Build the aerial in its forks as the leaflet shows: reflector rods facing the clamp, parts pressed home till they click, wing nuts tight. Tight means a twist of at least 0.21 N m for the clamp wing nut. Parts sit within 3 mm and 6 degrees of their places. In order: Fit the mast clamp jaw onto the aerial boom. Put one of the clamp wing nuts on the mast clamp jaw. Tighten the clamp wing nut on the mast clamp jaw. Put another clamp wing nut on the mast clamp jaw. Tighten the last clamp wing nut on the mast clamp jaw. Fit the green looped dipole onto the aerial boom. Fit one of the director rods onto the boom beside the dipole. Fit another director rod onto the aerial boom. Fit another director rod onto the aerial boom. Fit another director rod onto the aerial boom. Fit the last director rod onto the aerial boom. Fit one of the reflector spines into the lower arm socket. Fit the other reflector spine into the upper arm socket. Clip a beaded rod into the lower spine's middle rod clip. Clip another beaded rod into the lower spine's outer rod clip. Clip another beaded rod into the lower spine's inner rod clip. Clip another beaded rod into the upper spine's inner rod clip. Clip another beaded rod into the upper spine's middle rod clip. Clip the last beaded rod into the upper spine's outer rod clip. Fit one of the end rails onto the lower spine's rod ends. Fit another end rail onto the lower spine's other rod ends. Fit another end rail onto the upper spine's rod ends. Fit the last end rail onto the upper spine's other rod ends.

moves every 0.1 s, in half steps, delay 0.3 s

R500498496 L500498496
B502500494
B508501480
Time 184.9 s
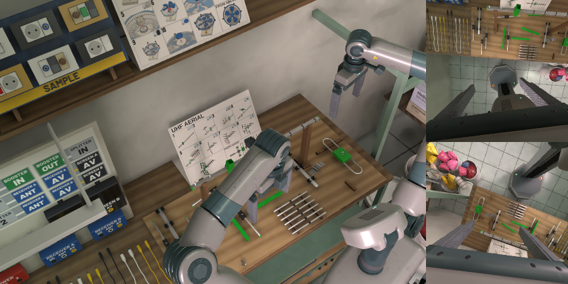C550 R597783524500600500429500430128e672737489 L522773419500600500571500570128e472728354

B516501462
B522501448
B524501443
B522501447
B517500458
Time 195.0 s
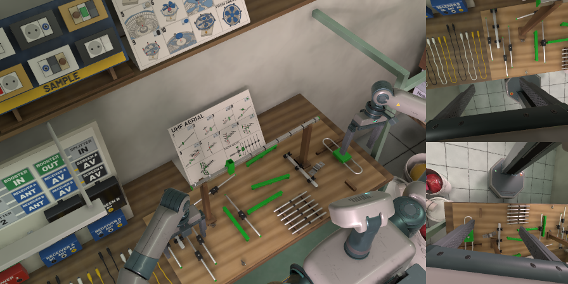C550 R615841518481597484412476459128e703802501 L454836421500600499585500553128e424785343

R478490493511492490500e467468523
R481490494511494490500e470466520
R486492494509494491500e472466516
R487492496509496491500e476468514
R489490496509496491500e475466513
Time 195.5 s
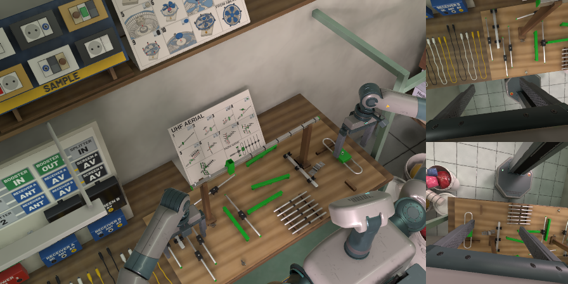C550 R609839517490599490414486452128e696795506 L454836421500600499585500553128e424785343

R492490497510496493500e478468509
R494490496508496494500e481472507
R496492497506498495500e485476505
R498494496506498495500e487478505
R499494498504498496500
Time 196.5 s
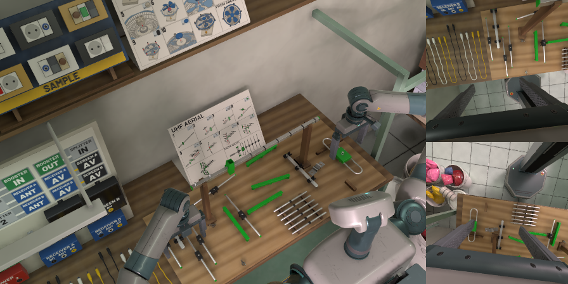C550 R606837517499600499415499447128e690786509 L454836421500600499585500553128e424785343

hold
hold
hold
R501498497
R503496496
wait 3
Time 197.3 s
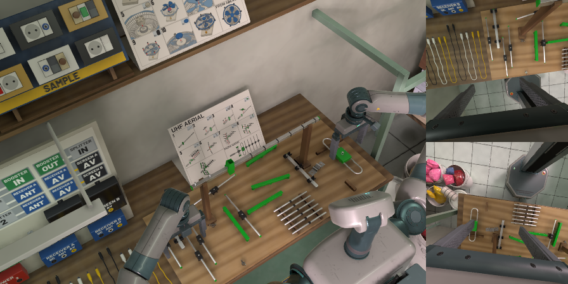C550 R606837516500600500415500447128e690785509 L454836421500600499585500553128e424785343

Re497492499
R501490497e497484499 L501490497e499492503
R501474497e497470499 L501474497e499476503
R501454497e496456502 L501454497e499460503
R501444497e496446502 L502442499e500448504
R501442497e496446502 L502442499e500446504
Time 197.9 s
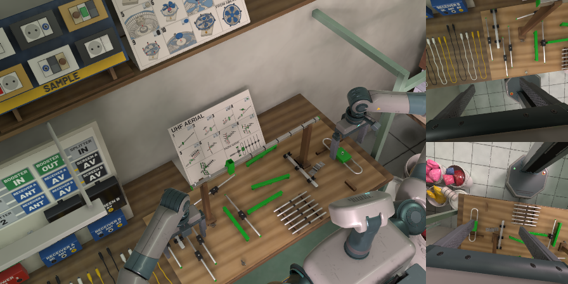C550 R607836516500600500415500447128e690784509 L454836421500600499585500553128e424785343

R502450499e496450502 L502450499e499450503
R502468499e497464504 L501468497e499464503
hold
hold
hold
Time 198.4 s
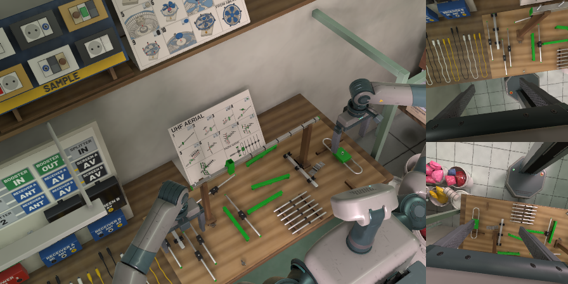C550 R606825516500600500415500447128e690772509 L454825421500600500585500553128e424773344

hold
R507502496498504501500
R516512496496512502500
R528532497491522505500
R536548500488532506500
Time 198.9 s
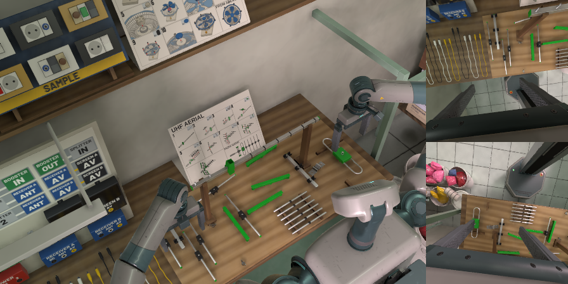C550 R606824516500600500415500447128e690772509 L454824421500600499585500553128e424773343

R537564506483538506500
R530572511482542505500
R524576517482542505500
R516576519482544505500
R510576524481544503500
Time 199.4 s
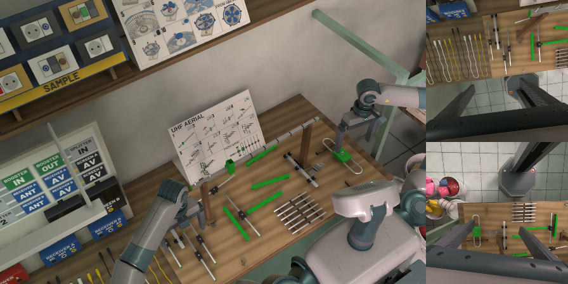C550 R612833517496600492407493465128e696778505 L454824421500600499585500553128e424773343

R506574526481544503500
R501576529483542502500
R497576530483542502500
R492576533483544502500e489512510
R489578535481544503460
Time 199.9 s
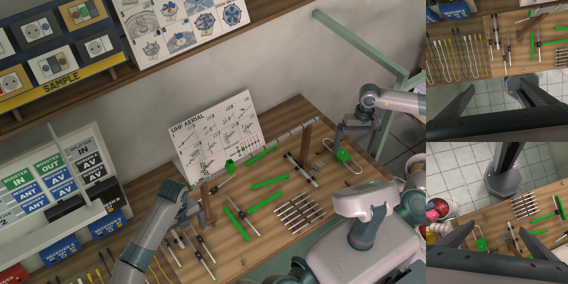C550 R615850522489597480401488498128e701786503 L454824421500600499585500553128e424773343

R483578538483544502460
R477580539483544502460
R471580544483544502460
R465580547483544502460
R456582549483542502483
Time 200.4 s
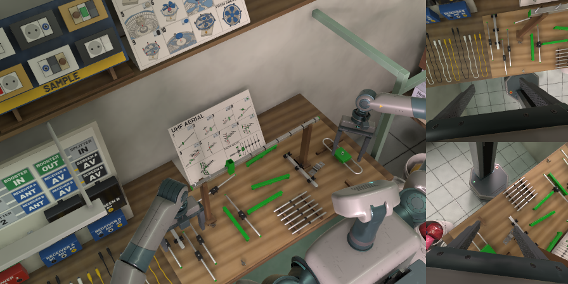C550 R613867530480594471406489531086e699790505 L454824421500600499585500553128e424773343

R448582551483540502500e438524545
R441582548485536501500e429526545
R441576543487532500500e424528545
R447564536491524500500
R454550528494518501500
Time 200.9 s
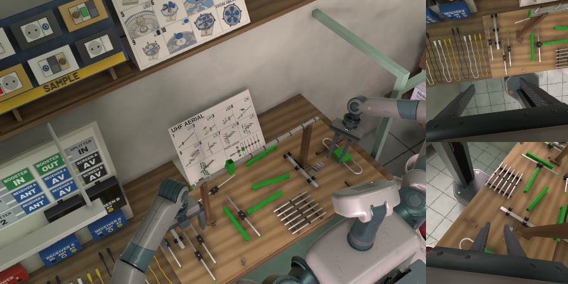C550 R604885540469589466420495560039e689795512 L454824421500600499585500553128e424773343

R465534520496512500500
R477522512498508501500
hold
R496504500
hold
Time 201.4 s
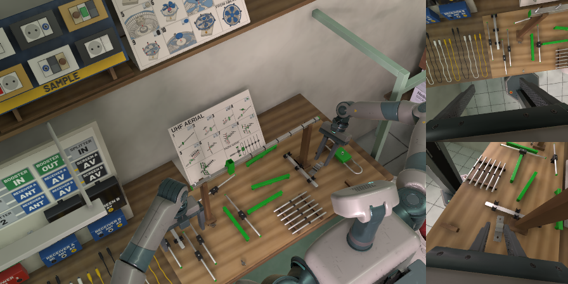C550 R593897547464587465430500572039e675801520 L454824421500600499585500553128e424773343

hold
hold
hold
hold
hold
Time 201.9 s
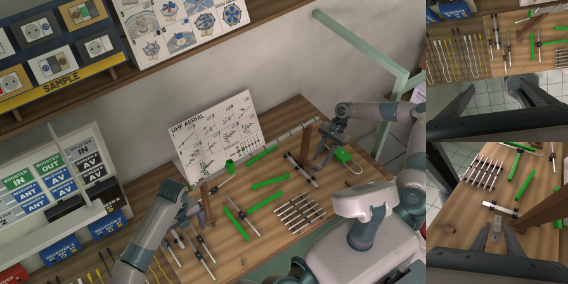C550 R593898548464587465431500572039e675801520 L454824421500600499585500553128e424773343

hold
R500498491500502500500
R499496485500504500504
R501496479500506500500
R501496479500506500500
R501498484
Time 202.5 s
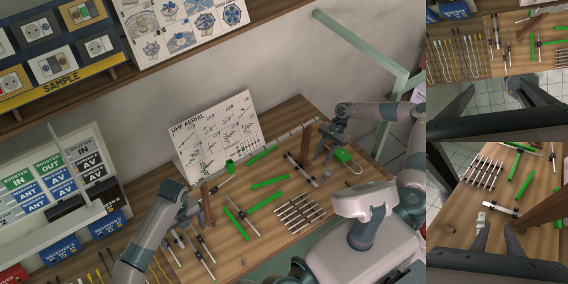C550 R593898547464587466431500572040e675801520 L454824421500600499585500553128e424773343

hold
hold
hold
hold
hold
